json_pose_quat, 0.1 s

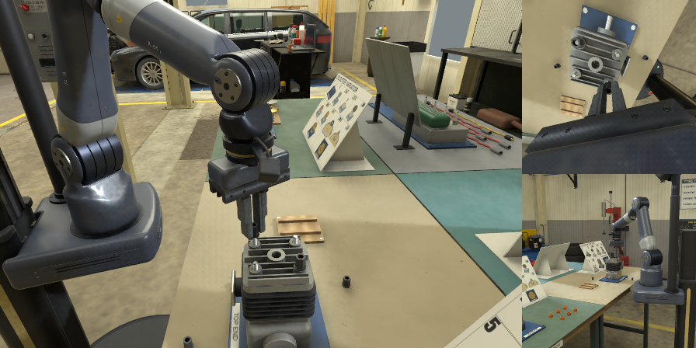R 340 -322 207, 1 0 -100, -95 -31 0, 12. Base. Camera 243 -713 505, 25 86 -46, 96 -29 -3
{"arm": {"position": [0.340, -0.322, 0.207], "rotation": [0.000, -0.810, 0.586, -0.004], "gripper": 0.012}, "base": [0.000, 0.000, 0.000]}

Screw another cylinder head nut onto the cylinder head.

{"arm": {"position": [0.341, -0.320, 0.203], "rotation": [0.000, -0.810, 0.586, 0.002], "gripper": 0.007}}
